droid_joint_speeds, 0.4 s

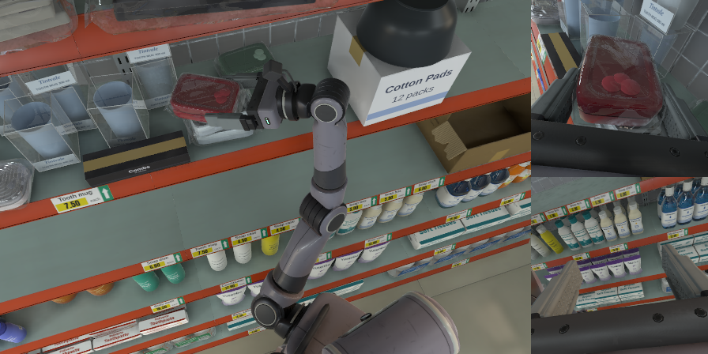R joints 17 64 48 118 -56 92 -6, 310 -345 1291, 54 76 -35, 79 -60 -9, 94. L joints 138 -1 23 39 54 96 10, 217 501 1652, -33 90 -28, 94 34 0, 88. Torso joints 421. Camera -146 146 2222, 41 29 -86, 58 -81 1

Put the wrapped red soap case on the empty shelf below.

[0.00, 0.00, 0.00, 0.00, 0.00, 0.00, 0.00, 0.00, -0.01, -0.02, 0.00, 0.04, 0.01, -0.02, -0.04, 0.12, 0.000]
